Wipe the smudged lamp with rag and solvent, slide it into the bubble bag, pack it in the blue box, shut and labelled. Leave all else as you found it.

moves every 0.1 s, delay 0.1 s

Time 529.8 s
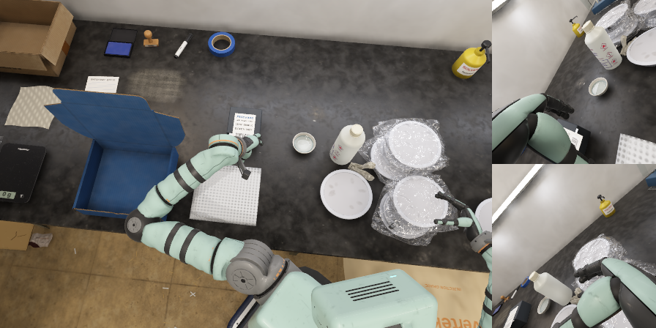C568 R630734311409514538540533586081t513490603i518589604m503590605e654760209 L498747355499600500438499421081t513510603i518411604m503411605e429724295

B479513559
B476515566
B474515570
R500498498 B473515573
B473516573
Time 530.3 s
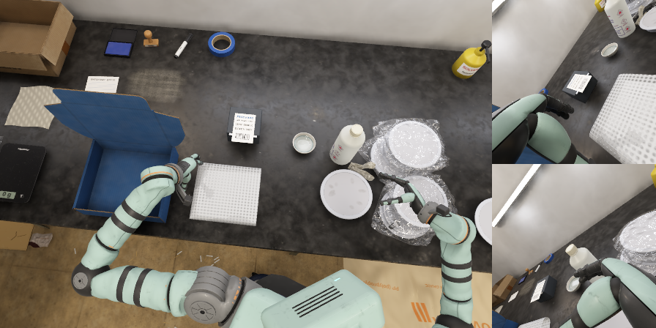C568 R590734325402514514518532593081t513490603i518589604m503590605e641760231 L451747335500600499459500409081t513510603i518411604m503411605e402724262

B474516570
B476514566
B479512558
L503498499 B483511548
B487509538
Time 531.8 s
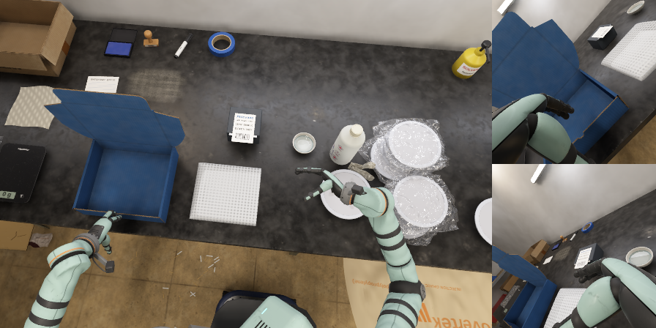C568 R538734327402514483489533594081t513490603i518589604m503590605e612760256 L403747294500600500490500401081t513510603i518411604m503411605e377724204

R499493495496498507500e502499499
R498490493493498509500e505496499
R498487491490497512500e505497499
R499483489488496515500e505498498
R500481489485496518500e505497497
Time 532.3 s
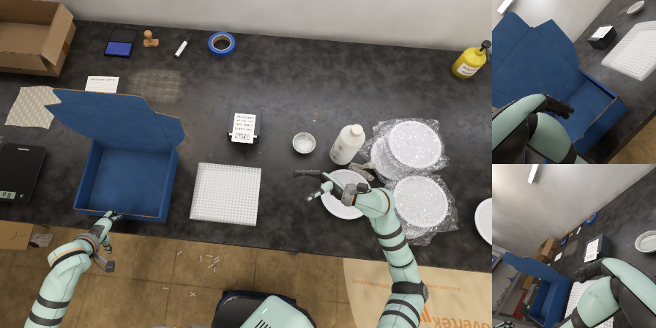C568 R537729324403494478478542588081t513490603i518589604m503590605e614760255 L403747294500600500490500401081t513510603i518411604m503411605e377724204

R501478489482495520500e505497496
R503476490479494522500e506497496
R507474492475494524500e508496496
R511473495472494526500e508496495
R514473498469493528500e508496494
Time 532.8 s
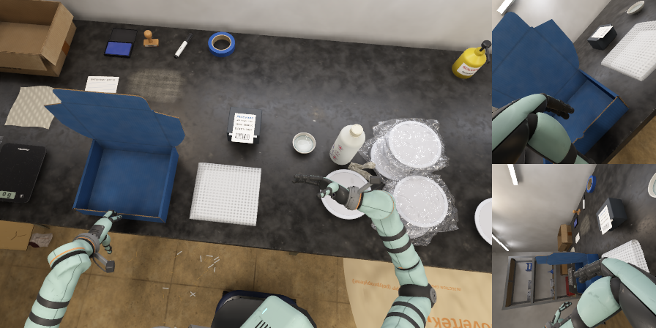C568 R539714319417447482449559563081t513490603i518589604m503590605e618758253 L403747294500600500490500401081t513510603i518411604m503411605e377724204

R518475502465492529500e508496494
R522477507462491530500e509495494
R525481512460491532500e509495494
R527488517457490532500e508495493
R528495521454489532500e508494493
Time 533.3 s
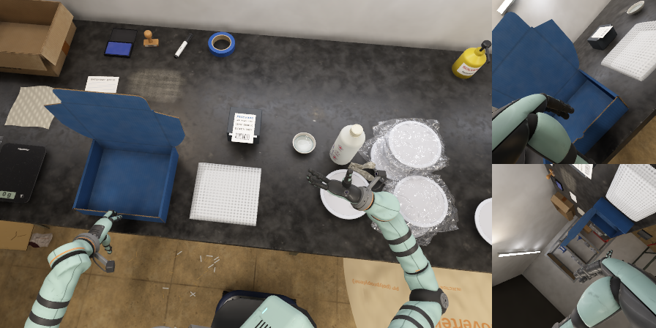C568 R550702324454413520414549516081t513490603i518589604m503590605e623754250 L403747294500600500490500401081t513510603i518411604m503411605e377724204

R527503523452489533500e509493492
R526511524451488534500e509493493
R524519523451488534500e509493493
R521527521450488534500e509493492
R517532516450488534500e508492492
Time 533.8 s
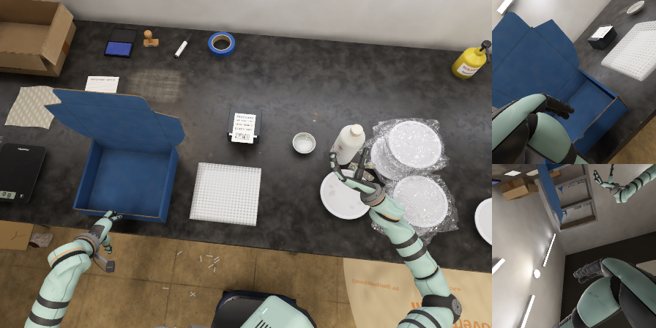C568 R566707340489449585405481477081t513490603i518589604m503590605e629750246 L403747294500600500490500401081t513510603i518411604m503411605e377724204

R513535511450489533500e508491492
R511538507450492528500e509490493
R511537502453497516500e509488495
R512530497461500502500e508487496
R512522491469500492500e506487498
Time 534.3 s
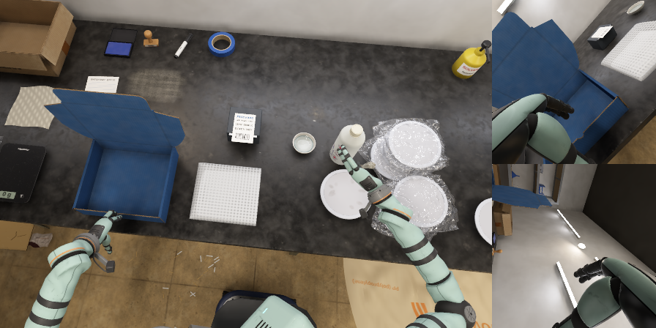C568 R573731346481534592433427514081t513490603i518589604m503590605e634744241 L403747294500600500490500401081t513510603i518411604m503411605e377724205

R513517485473500488500e505488499
R514515481476499487500e505488499
R514513479478498487500e505488499
R513510478480498488500e504489500
R513506477482498488500e503490500
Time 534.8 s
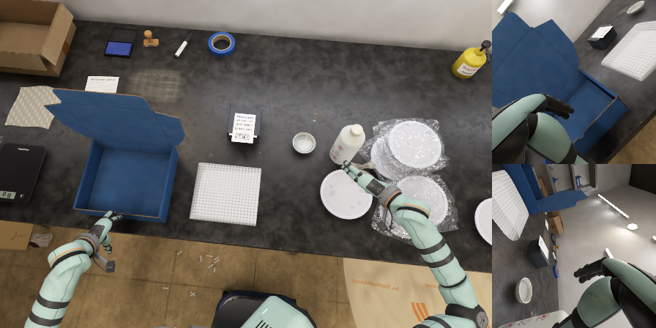C568 R581744336494580560420460545081t513490603i518589604m503590605e637738240 L403747294500600500490500401081t513510603i518411604m503411605e377724204

R513504477484497489500e503491500
R513502479487497490500e503492500
R512501482489497491500e502493501
R510500484491498492500e501493501
R508499487493498493500e501495501
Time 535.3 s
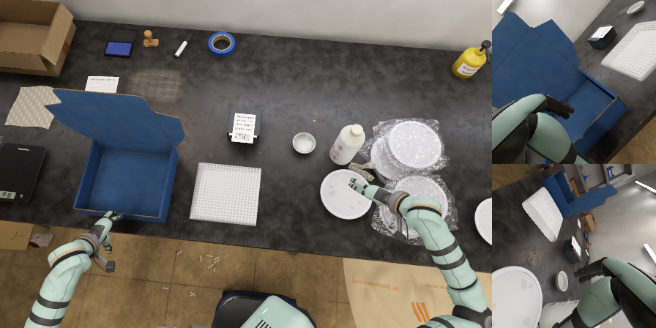C568 R588747324508592538413488547081t513490603i518589604m503590605e639733239 L403747294500600500490500401081t513510603i518411604m503411605e377724205

R506498490495498495500e500497502
R504498493496499497500e500498501
hold
R501499499
R501499499
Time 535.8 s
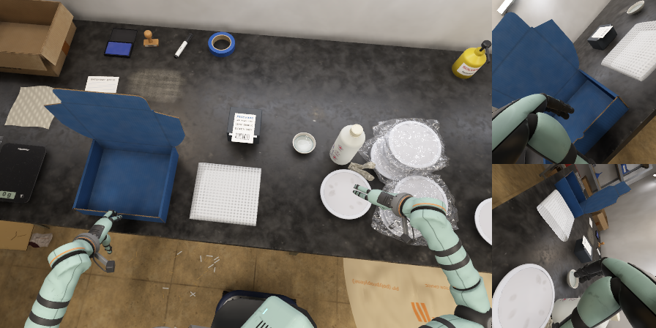C568 R591747321514594531411498546081t513490603i518589604m503590605e639732239 L403747294500600500490500401081t513510603i518411604m503411605e377724204

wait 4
R500498498
R500497498
hold
hold
hold
R502504506t500505501i500495501m500495500 L507501511502502499500t500495501i500505501m500505500
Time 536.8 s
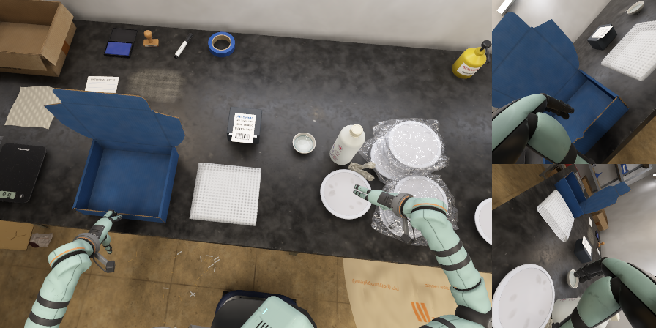C568 R591746320514594531411497546081t513490603i518589604m503590605e639731239 L403747294500600500490500401081t513510603i518411604m503411605e377724204

R505509513t500510501i500490501m500489500 L515504525504503498500t500490501i500510501m500511500
R507513519t500511501i500487501m500488500 L520506534505504498500t500489501i500513501m500512500
R508516522t500512500i500489500m500488500 L525507538506506498500t500488500i500511500m500512500
R508517523t500511500i500489500m500488500 L529507538506506497500t500489500i500511500m500512500
R508515523t500511500i500489500m500488500 L533506534507505497500t500489500i500510500m500512500
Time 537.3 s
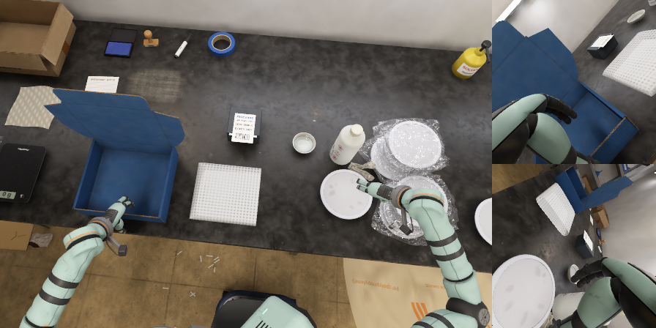C568 R594753328513594531411498546062t513502605i518575606m503577605e636736244 L412750309503600506483506402061t513498605i518425606m503424605e375721218

R508515522t500505500i500498500m500498500 L536505529507505497500t500488500i500511500m500512500
R508515522t501516498i500491499m500496499e493506507 L538505525506506497500t500490500i500505500m500505500e504486536
R508516522t500503500i500498500m500497500e486512516 L541504522506505497500t500497500i500506500m500505500e506491537
R508516523t500506499i500494499m500495499e488512511 L543504519506505496500t500497500e507507537
R508517523t499496500i500502500m500499500e484509517 L545505516506505496500t500497499i500504499e510530536
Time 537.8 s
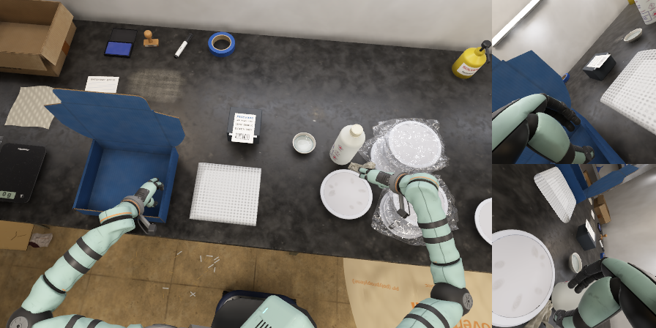C568 R598762342513594531411497546034t513518604i518563605m504566605e630741252 L432754325509598515474517405033t513483605i518438606m504438605e376713238

R508515523501500499500 L548504513506505497500t501486497i500510498m500505499e514543536
R506512519 L549503510506505497500t500498500i500501500m500501500
R505510514 L549503507506505497500t500503501i500497501
R503505507 L550503504505505497500i500495501m500498500
R501500501 L550504502505505497500m500499500
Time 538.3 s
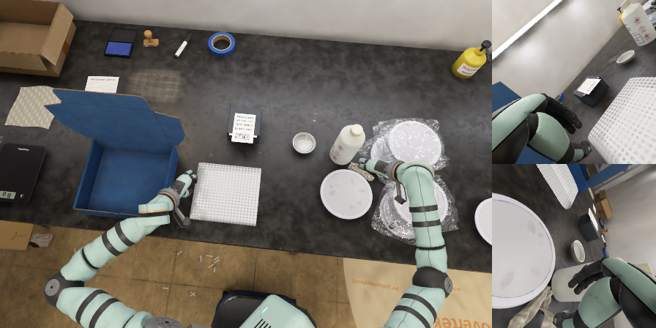C568 R602771354513594531411498546038t512514604i518565605m503565605e622744261 L458758333515596524467527410024t513478604i518443605m504441605e385732257

L549504499505505497500t500501500
L548503496505505497500
L549503494506505497500
L549504491506505497500
L548504488506505497500
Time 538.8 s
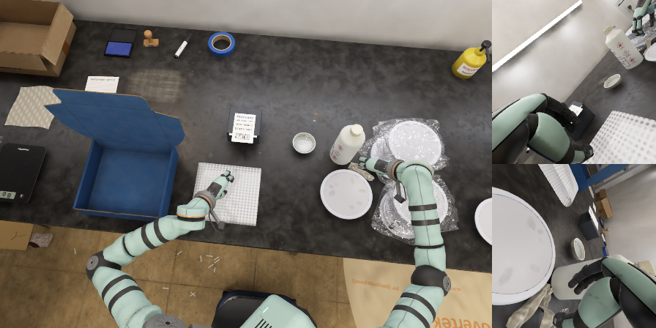C568 R602772354514594531411498546038t512514604i518565605m503565605e621744261 L486760334522593531460537416028t513481605i518441606m503441605e401749271

L546504486506505497500
L545505483506506497500
L544505480506506497500
L543505477506506496500
L543505475507507496500
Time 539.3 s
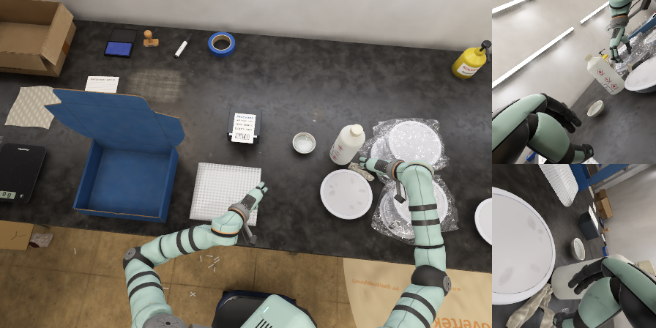C568 R602772354514594531411498546038t512514604i518565605m503565605e621744261 L512764326530587538454548425028t513481605i518441606m503441605e421763275

L543505477507507496500e528514498
L543506480507507496500e527511500
L544506483507508496500
L544505487507508496500
L539504491506507497500
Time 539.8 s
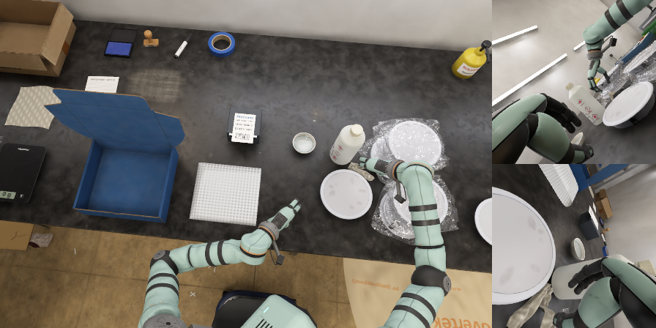C568 R602772354514594531411498546038t512514604i518565605m503565605e621744261 L538767315542579544449561439028t513481605i518441606m503441605e438772273

L531504494505505497500e520500503
R499498499 L516501497
L503499499501501499500
hold
hold
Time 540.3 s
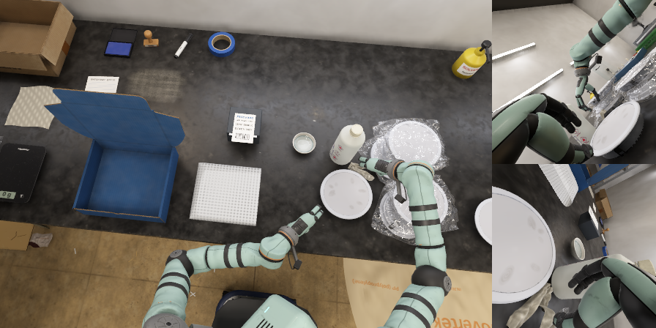C568 R602772354514594531411498546038t512514604i518565605m503565605e621744261 L552769312548574547447567448028t513481605i518441606m503441605e447773274

hold
hold
R499498499 L498497499
hold
R498497499
hold
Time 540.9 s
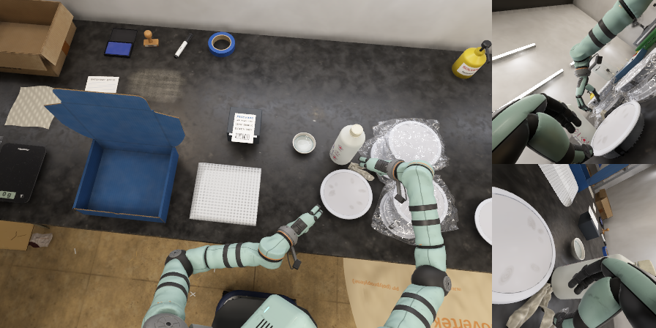C568 R602772354514594531411498546038t512514604i518565605m503565605e621744261 L552769312548574547447567448028t513481605i518441606m503441605e447773274

R499498499
hold
R499503501499502500500 L502503499501500499500
R499512504497507501500 L508512498504499496500
R499521507496510502500 L514522497507498492500
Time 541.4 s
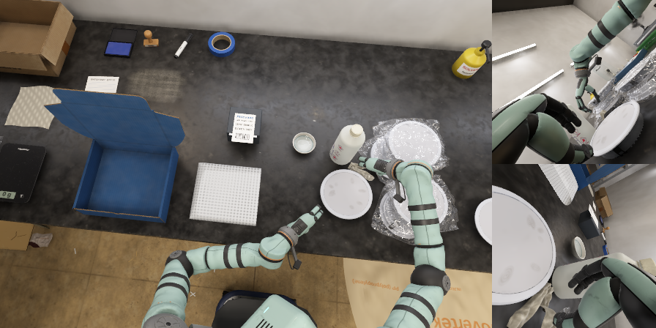C568 R602773355514594530413498549038t512514604i518565605m503565605e621744261 L553770312549573548448569449028t513481605i518441606m503441605e447773273

R499527508495511502500 L519529496510498490500
R499527506496510501500 L521530498510498491500e521517470
R499524503 L521526503506499494500
R499519501500501500500 L519519509503500497500
R499515500 L516510513
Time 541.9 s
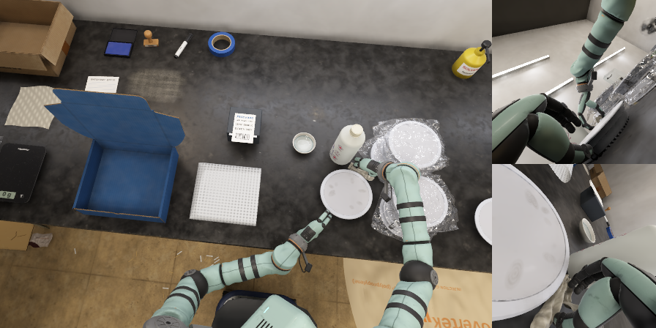C568 R602788358515597521421499561038t512514604i518565605m503565605e616748264 L564785314556558559460581458028t513481605i518441606m503441605e457782260

R499510499 L513504514500500499500
L511500511
R499499498 L507498507
L502497503
Ri500499500 L500498500
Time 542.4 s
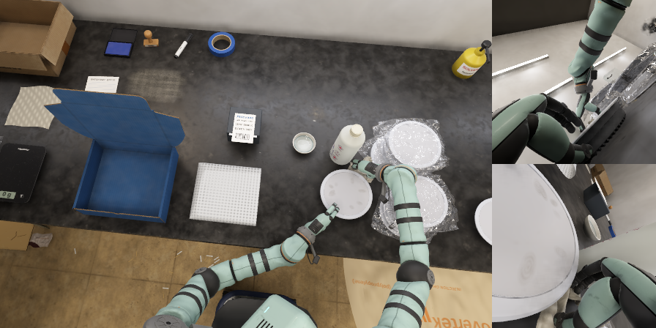C568 R602792358515596521421499561039t512514604i518565605m503565605e614750264 L571788320557557559460582459028t513481605i518441606m503441605e466780261

hold
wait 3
Lt500498500i500502500m500501500
Rt500504500i500495500m500496500 Lt500494500i500506500m500505500
Li500506500
Rt500504500i500495500m500496500 Lt500495500i500506500m500505500
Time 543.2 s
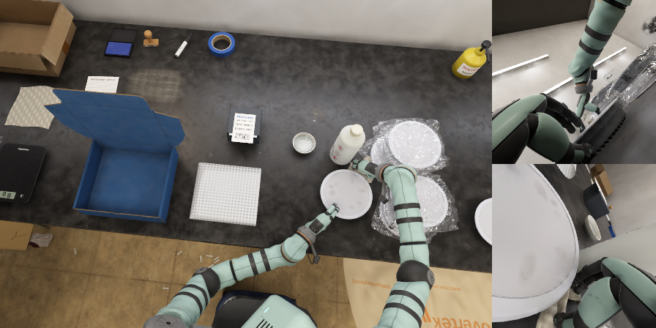C568 R602792358515596521421499561037t512515604i517564605m504564605e614750264 L571788320557557559460582459024t513479605i518443606m504442605e466780261

Rt500504500i500495500m500496500 Lt500496500i500506500m500505500
Ri500495500m500496500 Lt500496500i500506500m500505500
Rt500503500i500495500m500496500 Lt500495500i500507500m500505500
Rt500503500i500495500m500496500 Lt500495500i500507500m500505500
Rt500503500i500495500m500496500 Lt500495500i500502499m500505500
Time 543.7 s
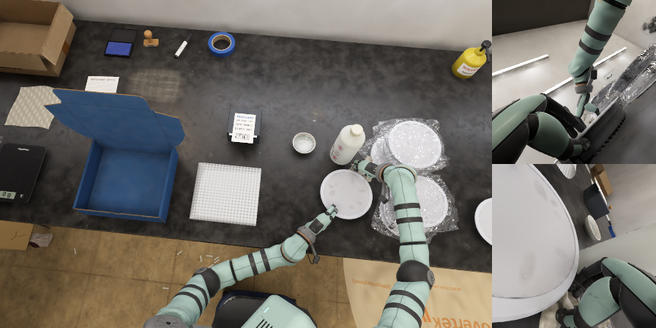C568 R602792358515596521421499561025t513520604i517557605m504557605e614750264 L571788320557557559460582459009t513472605i518451606m504450605e466780261

Rt500503500i501495500m500496500 Lt499500500i500501499m500505500
Rt500504500i501494500m500496500 L499499500t500491496i499511496m500503498
Ri500494500m500496500 Lt502478491i498517493m500507496
Rt500504500m500496500 Lt504467483i498523489m501510494
Rt500504500m500496500 Lt504466482i496522489
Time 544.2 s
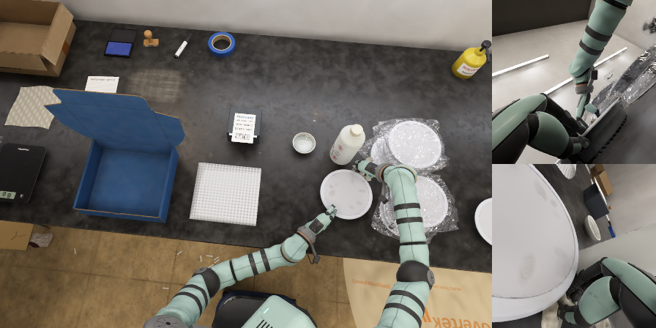C568 R602792358515596521421499561013t513525604i518549606m504551605e614750264 L571787320557557559461582459003t513471605i520456606m503454605e466779261

Rt500504500
Rt500504500
Rt500504500 Lt504467482i497522488
Rt501508498i500493498m500497499
Rt502518492i499485494m500493497
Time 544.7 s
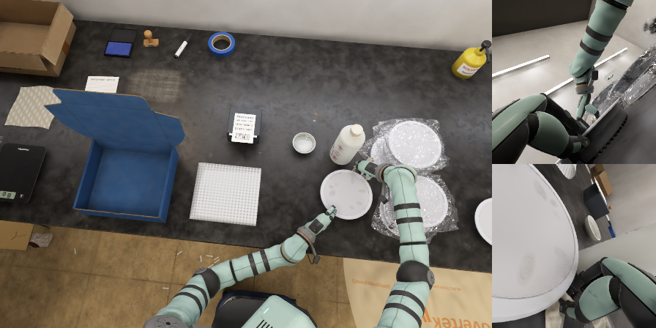C568 R602792358515596521421499561005t513530604i517547606m504547605e614750264 L571787320557557559461582459002t513470605i518456606m505454604e466780261

Rt503523489i499482492m500491496
Rt502517492i499486494m500495498
Rt502514494i500488495m500498499
Rt502510496i500490496m501499500
Rt501505499i499494498m500500501
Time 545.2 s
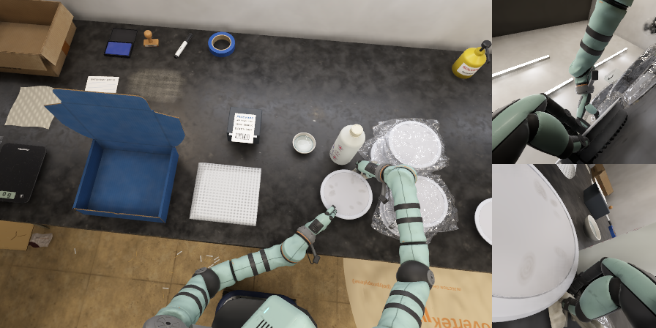C568 R602792358515596521421499561000t513534603i519543605m503542603e614750264 L571787320557557559461583459003t513470605i519456606m505454604e466780261

Rt501503499i498495498m500501501
Rt500502500i498496499
R499495499t501501500i499497499
R498486498t501500500
R497475496i500498499
R495466495t501500500m500501501
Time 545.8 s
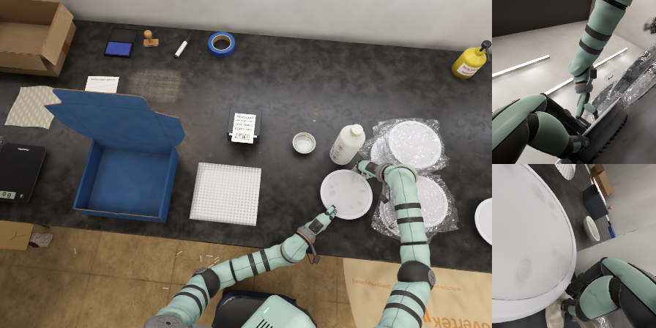C568 R602790358515596521421499561000t512533604i518543605m503543604e615749264 L571787320557557559461583459003t513470605i519456606m505454604e466780261

R492463494i500499500
R487465494t501500500
R479469495
R468474495
R460477495
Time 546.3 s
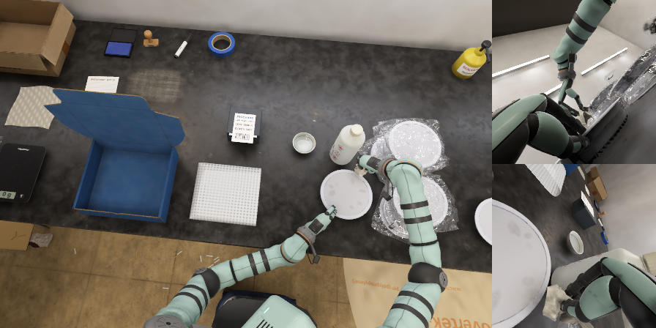C568 R596772355516596521421499561000t512532604i518543606m503544605e619743263 L571787320557556559461583459003t513470605i519456606m505454604e466780261

R454481496t501500500
R452485499
R455489506501499501500
R459493516504498502500
R465498527507496504500
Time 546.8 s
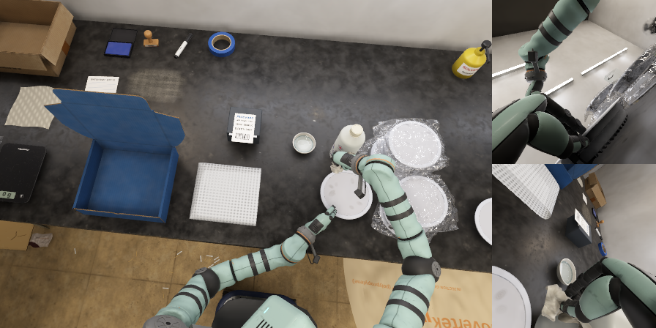C568 R574764355516596522421499561000t512531604i518543605m503544605e614741270 L571787320557556559461583459003t513470605i519456606m505454604e466780261

R470502535509494505500
R473505539510494505500
R476506540510495504500
R480505535509496503500
R485503526507497503500
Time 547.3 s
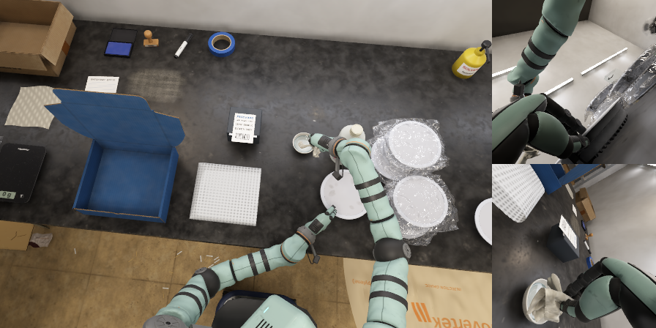C568 R555765375505593537416484552000t512531604i518542605m503544605e595741281 L571787320557557559461583459003t513470605i519456606m505454604e466780261

R492501513 Lt505467482i497522488m499508496
hold
hold
R501499499501500500500
R500499499
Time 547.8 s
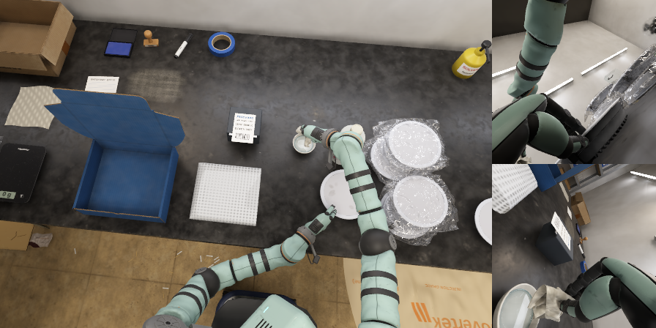C568 R551766383501591542415478549000t512531604i518542605m503544605e587738284 L571787320557557559461582459003t513470604i518456606m503454604e466780261

hold
hold
hold
hold
hold
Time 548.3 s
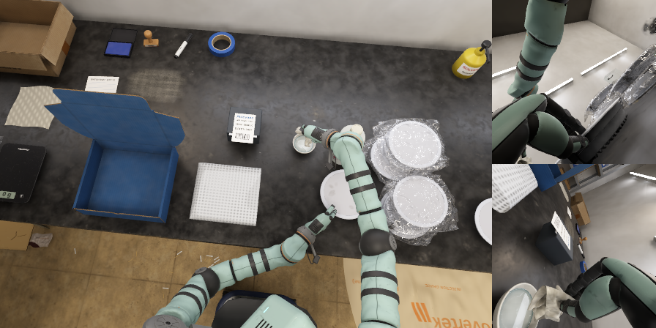C568 R551766383501591542415478548000t512531604i518542605m503544605e587738284 L571787320557557559461582459003t513470604i518456606m503454604e466780261

hold
hold
hold
hold
hold
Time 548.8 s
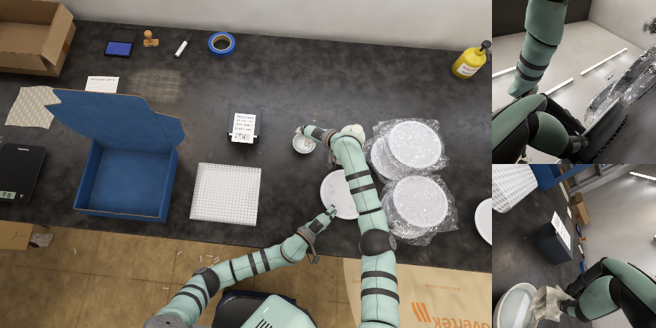C568 R551766383501591542415478548000t512531604i518542605m503544605e587738284 L571787320557557559461582459003t513470604i518456606m503454604e466780261

hold
hold
R499507498
R499516498
R499523499
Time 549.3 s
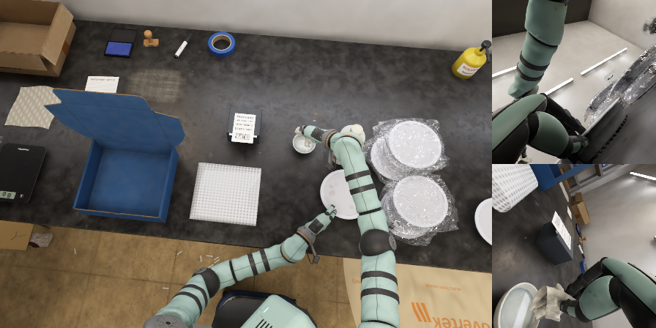C568 R551768383501591542415478548000t512531604i518542605m503544605e587739284 L571787320557557559461582459003t513470604i518456606m503454604e466780261

R499527499
R499528499
R499528498
R500523498
R499518498
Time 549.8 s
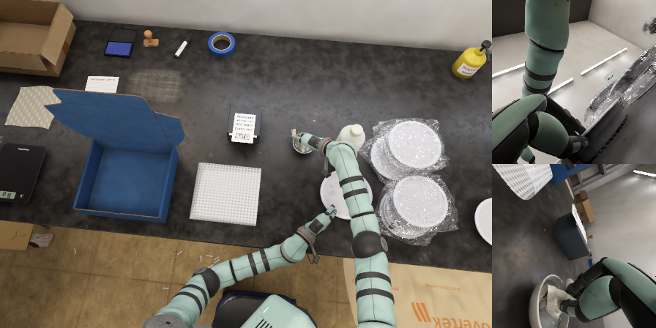C568 R551784383501591542415478548000t512531604i518542605m503544605e582743283 L571787320557557559461582459003t513470604i518456606m503454604e466780261

R499509498
hold
hold
hold
hold
